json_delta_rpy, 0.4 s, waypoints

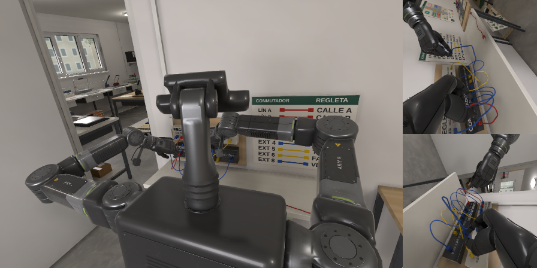R 506 151 1066, 64 -4 -77, 7 100 0, 1, tips 16 37 123, 16 59 125, 7 45 63, -10 43 56, -22 42 51. L 459 372 1025, 61 22 -76, -34 94 0, 9, tips 15 -30 124, 15 -64 125, 7 -44 75, -10 -40 66, -21 -39 60. Base. Camera -254 -143 1456, 84 40 -36, 40 -91 -10

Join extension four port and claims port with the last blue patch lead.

{"right": {"position": {"x": 67.4, "y": 12.3, "z": -3.5}, "rotation": {"roll": 0.3, "pitch": 1.5, "yaw": 4.1}, "grip": 0.00, "thumb": {"thumb_x": 3.9, "thumb_y": 30.1, "thumb_z": -15.0}, "index": {"index_x": 6.5, "index_y": -31.0, "index_z": -16.0}, "middle": {"middle_x": 0.0, "middle_y": 0.1, "middle_z": 0.0}, "ring": {"ring_x": -0.5, "ring_y": -0.2, "ring_z": -0.4}, "little": {"little_x": 0.7, "little_y": -0.8, "little_z": 0.6}}, "left": {"position": {"x": 0.1, "y": 0.0, "z": 0.2}, "grip": 0.10, "thumb": {"thumb_x": -0.2, "thumb_y": 0.4, "thumb_z": 0.1}, "index": {"index_x": -0.5, "index_y": -0.1, "index_z": 0.4}, "middle": {"middle_x": 0.0, "middle_y": 0.1, "middle_z": 0.0}, "ring": {"ring_x": 0.0, "ring_y": -0.1, "ring_z": 0.2}, "little": {"little_x": 0.3, "little_y": 0.0, "little_z": 0.4}}}
